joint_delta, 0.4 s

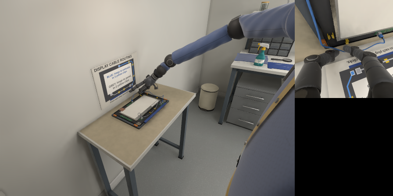R joints 78 52 -109 79 -18 -2 28, 990 -390 864, 59 33 -74, -9 94 34, 54, tips 0 -25 177, 15 6 175, -15 97 175. Torso joints 828. Base. Camera 164 330 1468, 61 -59 -52, -72 -70 -5

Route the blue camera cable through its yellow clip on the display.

R504502502504495499501501t500499500i500500500 B500500500
